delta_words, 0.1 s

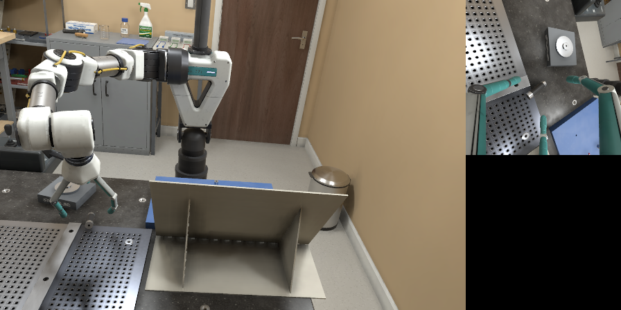R -313 594 834, -11 89 44, 70 -24 67, 114, tips 0 -62 200, 55 32 200, -55 32 200. Base. Camera 680, 5 45 89, 99 -11 0

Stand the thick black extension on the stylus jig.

R down 10 near 1 tipaway 2 cw 2 tipleft 2 close 20t500511500i490495500m510494500 B500500500
